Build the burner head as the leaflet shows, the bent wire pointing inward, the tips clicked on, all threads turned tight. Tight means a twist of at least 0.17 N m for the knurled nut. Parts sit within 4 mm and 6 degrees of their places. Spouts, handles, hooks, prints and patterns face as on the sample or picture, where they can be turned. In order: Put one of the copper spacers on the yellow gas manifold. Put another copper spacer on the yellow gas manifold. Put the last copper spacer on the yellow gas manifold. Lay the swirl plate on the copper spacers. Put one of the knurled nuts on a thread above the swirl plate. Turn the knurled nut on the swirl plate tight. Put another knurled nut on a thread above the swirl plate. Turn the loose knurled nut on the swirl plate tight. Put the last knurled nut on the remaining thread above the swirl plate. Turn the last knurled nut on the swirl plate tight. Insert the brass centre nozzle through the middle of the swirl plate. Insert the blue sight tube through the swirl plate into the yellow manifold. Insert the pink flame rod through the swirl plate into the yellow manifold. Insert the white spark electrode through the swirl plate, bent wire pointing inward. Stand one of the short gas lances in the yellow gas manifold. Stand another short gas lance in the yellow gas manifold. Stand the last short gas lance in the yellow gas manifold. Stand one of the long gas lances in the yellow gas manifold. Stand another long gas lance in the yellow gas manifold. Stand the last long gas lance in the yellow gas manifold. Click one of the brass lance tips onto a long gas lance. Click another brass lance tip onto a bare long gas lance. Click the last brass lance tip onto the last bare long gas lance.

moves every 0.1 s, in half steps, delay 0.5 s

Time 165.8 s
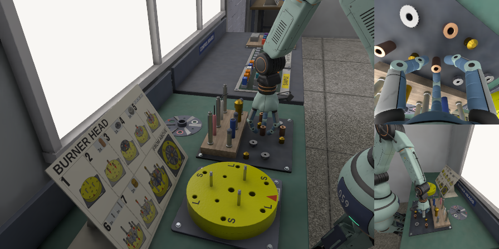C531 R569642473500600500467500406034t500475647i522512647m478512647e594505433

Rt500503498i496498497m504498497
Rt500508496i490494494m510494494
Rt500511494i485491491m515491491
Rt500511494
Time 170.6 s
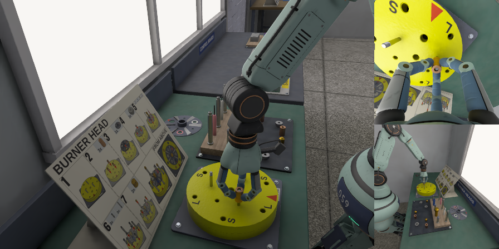C531 R532628376500600500467500406015t500485646i513507646m487508645e589499388

Rt500508496i489494494m510493494
Rt500503499i496498498m503497498
Rt500499500i501501500m499501500
Rt500497500i503502500m497502500
Rt500495500i504502500m496502500
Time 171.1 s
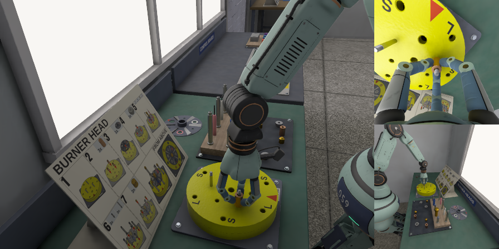C531 R532630376500600500467500406015t500485646i513508646m487508645e588500388

R500502500t500490500i508505500m492505500
Rt500492501i507504501m493504501
hold
R500496500
R500484500
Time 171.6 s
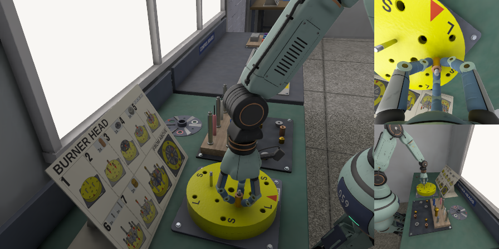C531 R532630376500600500467500406021t500481646i516509646m484509646e588500388

R501468501
R503442506
R507426513
R523446542
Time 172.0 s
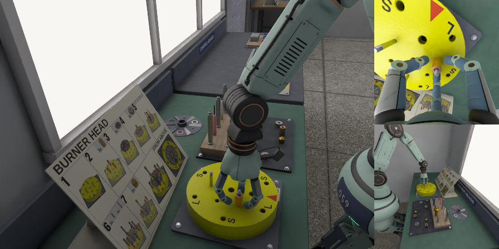C531 R532630376500600500467500406036t500474647i522513647m478513646e588500388

R542476573
R551498589
R551508589
R549510591
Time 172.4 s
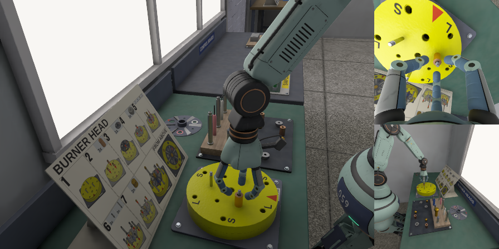C531 R533617379500600500467500406036t500474647i523513647m477513647e596495389

R551512592
R552512591
R552510591
R551510592
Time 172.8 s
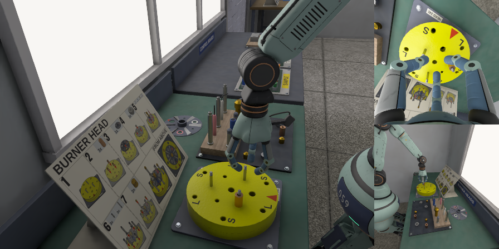C531 R543616395500600499467499406036t500473647i523513647m477513647e605491394

R549510591
R551512592
R549512591
R551510592
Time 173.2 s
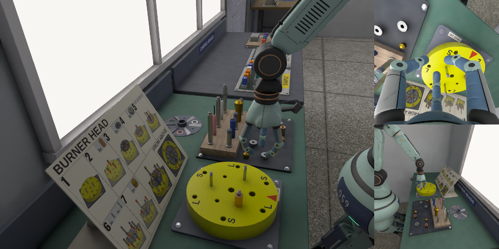C531 R554619415500600499467499406036t500473647i523513647m477513647e610490398

R549510591
R551512592
R549512594
R548510592
